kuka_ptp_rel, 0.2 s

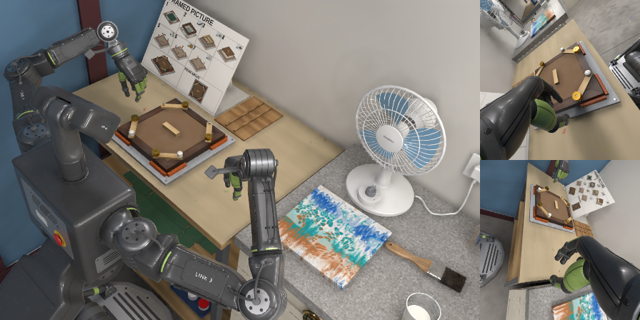R joints 101 76 -62 122 120 -84 -6, 331 -237 197, 0 0 -100, 49 87 0, 31, tips 15 24 124, 23 70 125, 6 70 125, -10 41 66, -21 39 59. L joints 91 71 -73 90 122 -89 -55, 431 335 113, -1 0 -100, -17 98 0, 15, tips 15 -26 124, 15 -68 125, 6 -44 74, -10 -40 66, -21 -39 60. Torso joints 270. Base. Camera -357 -825 1191, 55 46 -70, 70 -71 8

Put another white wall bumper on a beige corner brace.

L: PTP_REL {A1 -0.05, A2 1.51, A3 0.06, A4 -1.07, A5 -4.59, A6 4.44, A7 8.33}
L: GRIP(14.6)
